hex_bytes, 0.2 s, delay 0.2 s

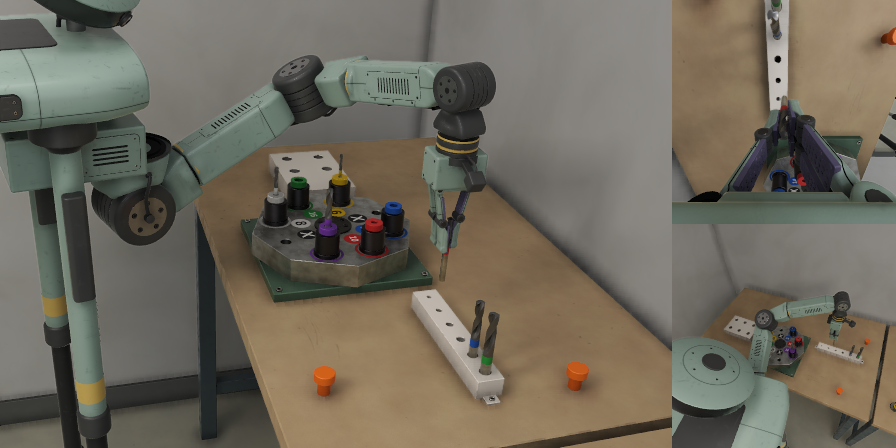R 207 605 1192, 0 100 0, -96 0 -29, 9. Base. Camera 787, 2 44 90, 100 -5 0

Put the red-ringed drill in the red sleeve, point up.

59C88F787800800800FFF800800800
